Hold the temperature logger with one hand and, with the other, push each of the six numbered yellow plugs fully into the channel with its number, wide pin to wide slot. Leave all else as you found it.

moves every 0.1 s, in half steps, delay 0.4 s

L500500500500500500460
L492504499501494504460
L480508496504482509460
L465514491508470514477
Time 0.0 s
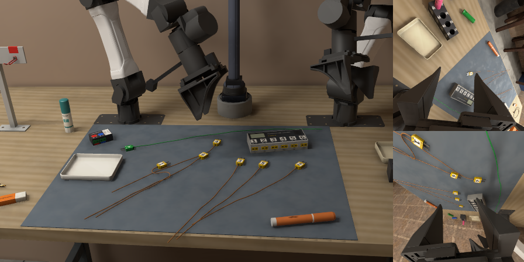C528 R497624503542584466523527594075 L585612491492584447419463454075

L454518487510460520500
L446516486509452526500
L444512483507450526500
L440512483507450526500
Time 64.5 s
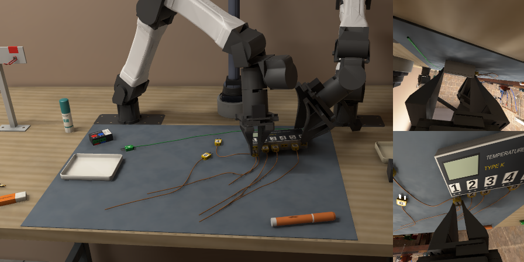C528 R527645489502593464600500504015 L554644507421561496506501400060

R504516509
R504516511502500502500
R504516511
R502516509
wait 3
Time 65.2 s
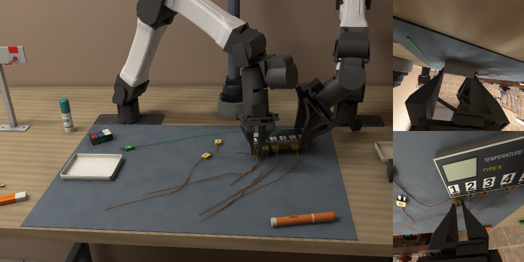C528 R527645490502593464600500504015 L554644507421561496506501400060

hold
R499512504
R498508502502498502500
R498504502500496502500
R500502502 L500500498
R502500502500496502500
R505500507
R506500509500496500500 L500500498
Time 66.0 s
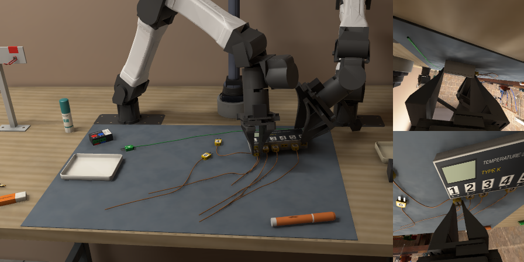C528 R527645490502593464600500505015 L554644507421561496506501400060

R506502511500496500500 L500500500500500500500
R503508517504494503500
R497514526509494506500
R495516528
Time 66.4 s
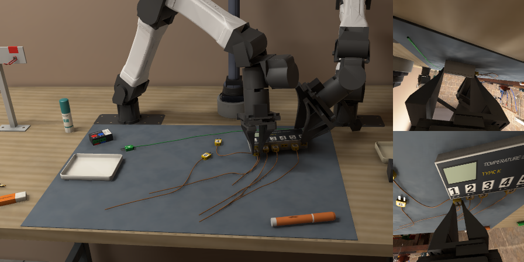C528 R528645491502593464600500507015 L554644507421561496506501400060

R494520529511494508500 L500500498
R492522531513494508500 L503502494498498498500
R492524533 L506502489497496495500
R492522533513494508500 L509506485497492493500
R491524535 L512506482493492493500
R491526535 L512508480
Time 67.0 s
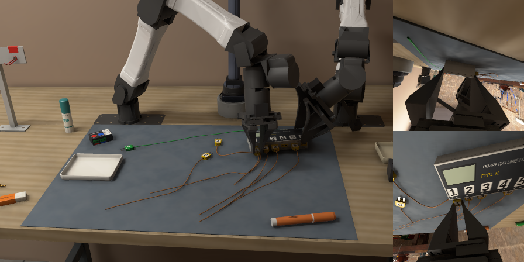C528 R528645492502594465600500508015 L554644507421561496506501400060

hold
R489524535515494509500
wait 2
R492518533513496507500 L512506480
R494510531511496504500
R494502531
R494496531510496502500
R494498531510498502500 L514508482496492491500
R494500533510500502500 L515512485
R491502535510502502500 L517514487498490489500
R488504541512502502500 L519516487498490487500
R486510554517498505500 L522516480497488485500
R480514574524492511500 L527516466491484484500
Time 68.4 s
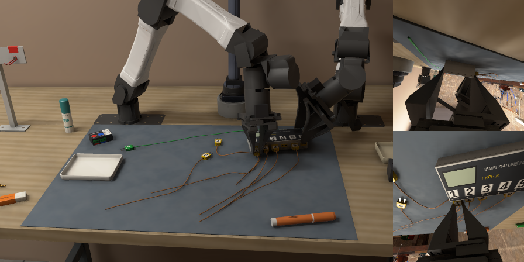C528 R528645492502594465600500507015 L555644507421561496506501400060

R470518606536492515500 L536512438478476477500
R459520643547494519500 L546508407466466473500
R447520671562492526500 L560502377455456467500
R436520700574484530500 L569492350446448463500
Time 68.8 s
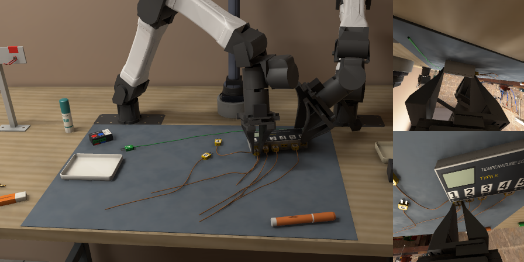C528 R528646493502594466600500505015 L555644507421562496506501400060

R435520703576478531500 L572490345444446463500
R435522703574472530500
R435522702573472532500
R434524699575476533500
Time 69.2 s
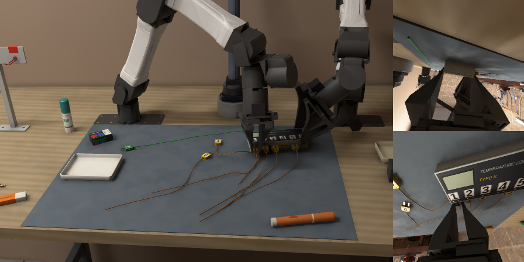C528 R527645495501594466600499502015 L555644506422562494507500400060

R433522693578486531500
R436520685578490531500 L567490352446448465500
R450520647563490524500 L551494381457460471500
R468518604544490516500 L532498417469474480500
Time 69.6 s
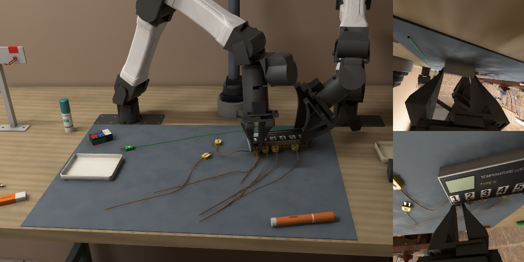C528 R528645496502593464600500506015 L555644506422562494507500400060

R479514567529492510500 L521500445480484488500
R488510541519494506500 L511500465487490493500
R489510535517496505500 L510498469489492494500
R489510537517496505500
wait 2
R492504519509498504500 L508500481493494495500
